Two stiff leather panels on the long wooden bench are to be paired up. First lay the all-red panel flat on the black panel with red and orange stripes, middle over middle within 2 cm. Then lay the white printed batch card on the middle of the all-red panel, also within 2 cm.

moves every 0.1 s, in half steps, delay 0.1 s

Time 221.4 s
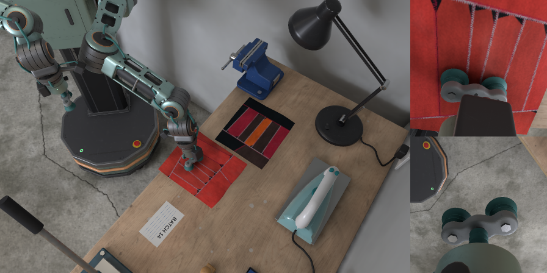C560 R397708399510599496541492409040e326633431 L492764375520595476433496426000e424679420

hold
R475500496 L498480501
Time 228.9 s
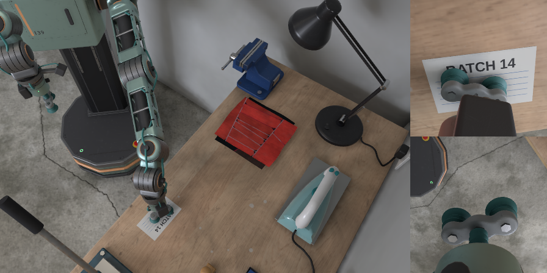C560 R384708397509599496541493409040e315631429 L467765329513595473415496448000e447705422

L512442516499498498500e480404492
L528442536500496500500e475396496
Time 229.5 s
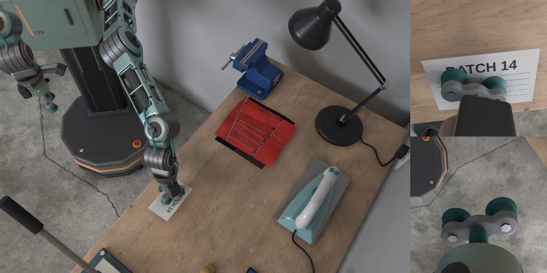C560 R384708398509599496541493409040e315631429 L480751344515595473419496441000e440675422

L576492576503488500500
L576494576503488500500
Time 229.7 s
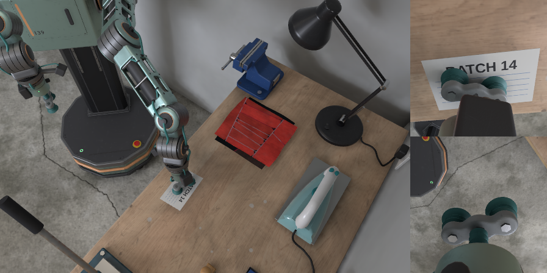C560 R384708397509599496541493409040e315631429 L488750352515595474422496438000e440670423

L576496576500488500500
L576500576500488500500
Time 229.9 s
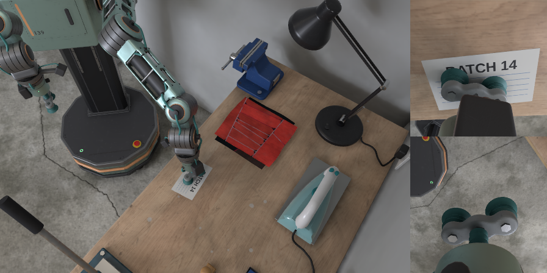C560 R384708397509599496541493409040e315631429 L494750358516596475424496435000e441669424

L578500575502488499500
L578500575502488499500e527492510
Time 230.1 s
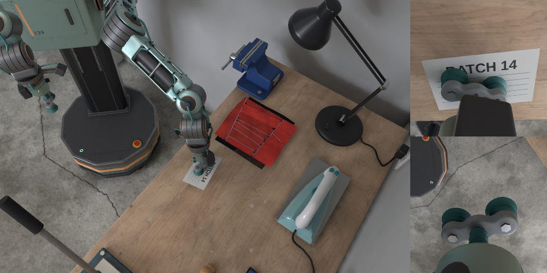C560 R384708397509599496541493409040e315631429 L502750366517595475427496432000e443666426

L576500576500486500500
L573502576500488500500
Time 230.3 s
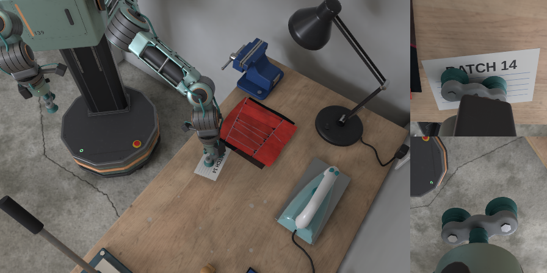C560 R384708397509599496541493409040e315631429 L510750374518595477430496429000e446665427

L574502573502488499500
L571506569502488499500
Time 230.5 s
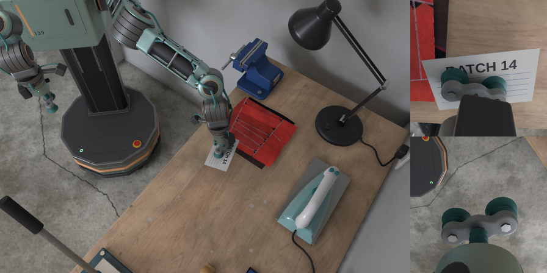C560 R384708397510599496541493409040e315631430 L518750382519596477433496426000e450664428

L569510566500488500500
L565514564500490500500
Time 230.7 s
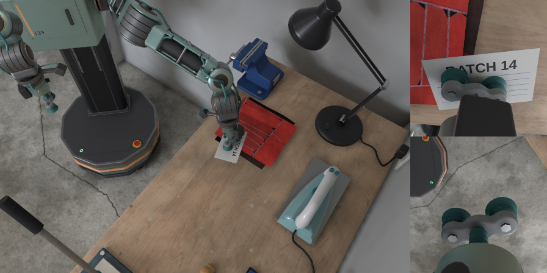C560 R384708397510599496541493409040e315631430 L525751389520596479436496423000e454663430

L564516562500490500500
L561516562500490500500e542514514
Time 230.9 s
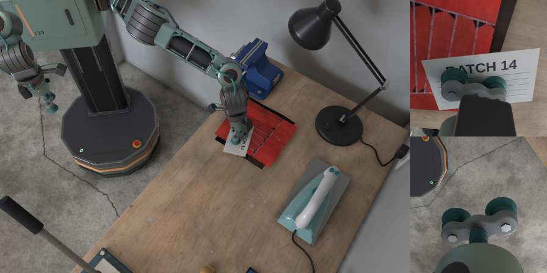C560 R384708397510599496541493409040e315631429 L532752396521596480439496421000e459664432

L551512552499492498500
L538510539499494498500
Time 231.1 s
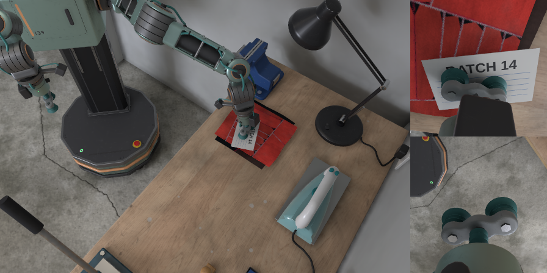C560 R384708398509599496541493409040e315631429 L540754403522596480442496418000e466666434

L519506521
L507502507
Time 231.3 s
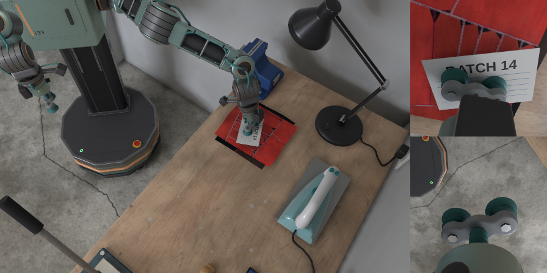C560 R384708397509599496541493409040e315631429 L542755406522596480444496418000e467666435

hold
hold
L510508507
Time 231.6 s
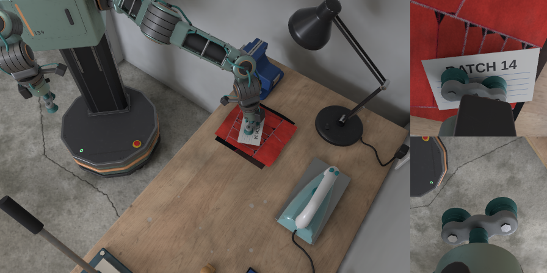C560 R384708397509599496541493409040e315631429 L542755406522596480444496418000e468666435

L522518517
L527526520
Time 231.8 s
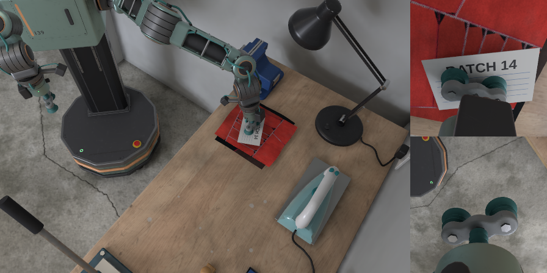C560 R384708397510599496541493409040e315631429 L543755407522596480444496418000e468667435

L522528517500498500500
L513526511
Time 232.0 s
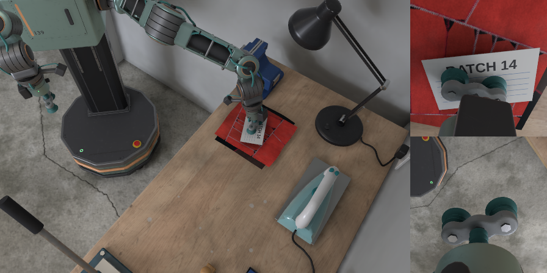C560 R384708397509599496541493409040e315631429 L546758409522596480444496418000e471669436

L504518502500500500530
L500510500
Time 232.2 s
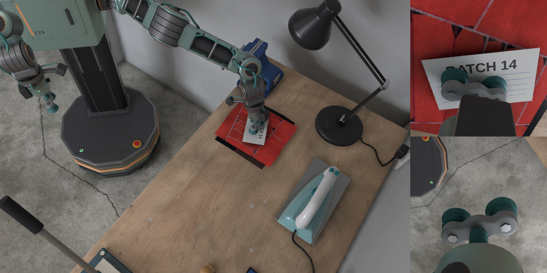C560 R385708398509599496541493409040e315631429 L547761410522596481444496417000e473671437

hold
hold
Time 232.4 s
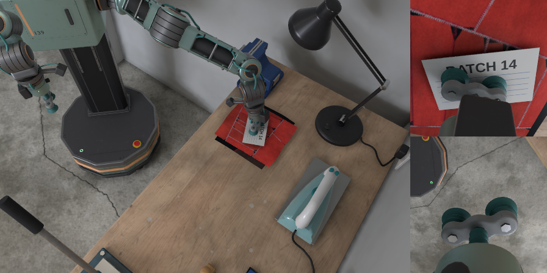C560 R384708397510599496541493409040e315631429 L547762410522596481444496417040e474672437

hold
hold
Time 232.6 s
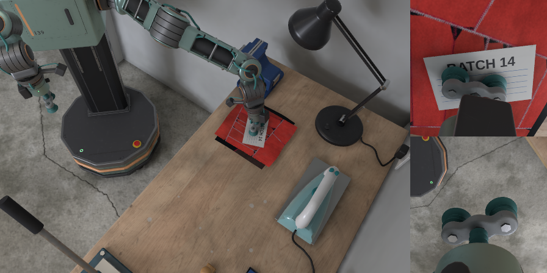C560 R384708397509599496541493409040e315631429 L547762410522596481444496417040e474672437

hold
hold
L496482505
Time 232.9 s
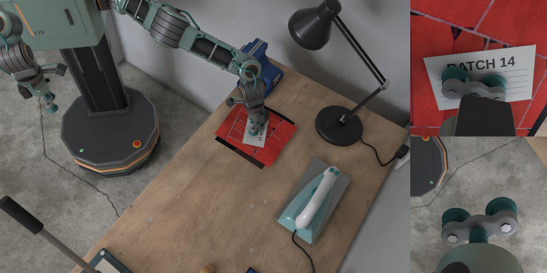C560 R384708397509599496541493409040e315631429 L547762410522596481444496417040e474672437

L490460510
L478438518
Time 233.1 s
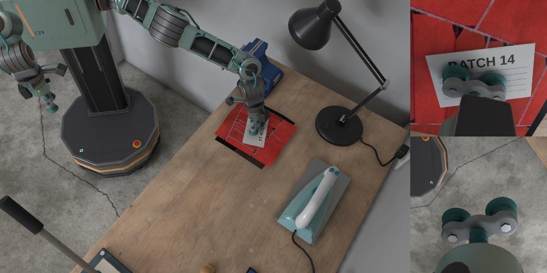C560 R385708397509599496541493409040e315631429 L547760411522596481444496417040e473671437

L465426527
L455422537500500497500e440438496
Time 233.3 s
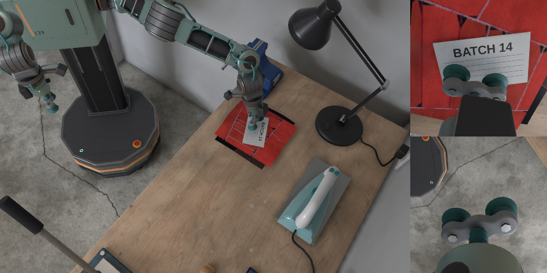C560 R385708397509599496541493409040e315631429 L545753413522596480444496417040e470666437

L447426543500500497500
L444430545500500497500
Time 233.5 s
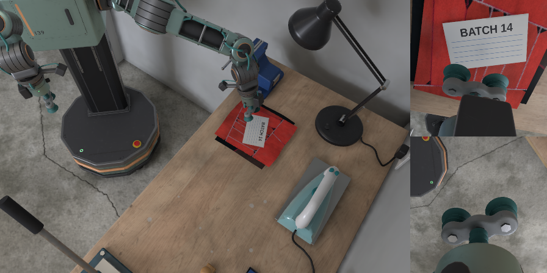C560 R384708398509599496541493409040e315631429 L539745417523595480444497417040e464659437

L445432544500500497500
L457446536
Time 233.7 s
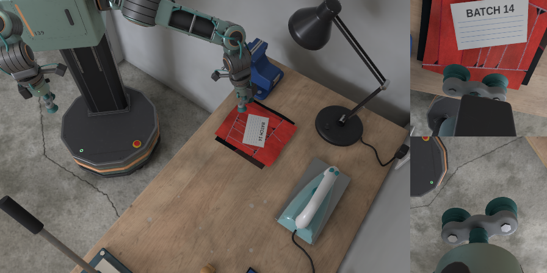C560 R384708397509599496541493409040e315631429 L532736422525595480444497417040e454649437

L469462525500500500500
L485482513500500500500
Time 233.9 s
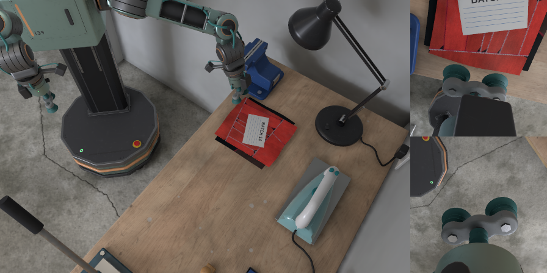C560 R384708398509599496541493409040e315631429 L529733425525595480444497417040e451647438

L495494503
hold
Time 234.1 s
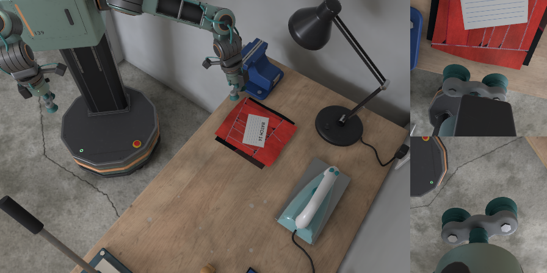C560 R384708398509599496541493409040e315631429 L528731426526594479444497417040e449645438

hold
hold
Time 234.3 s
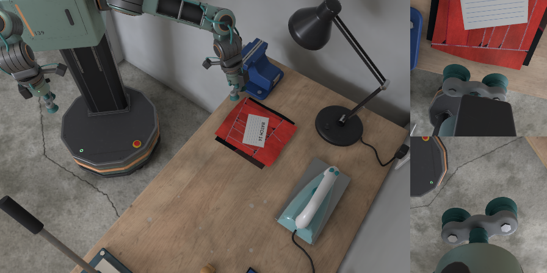C560 R385708397509599496541493409040e315631429 L528731426525595480444497417040e449645438

hold
hold
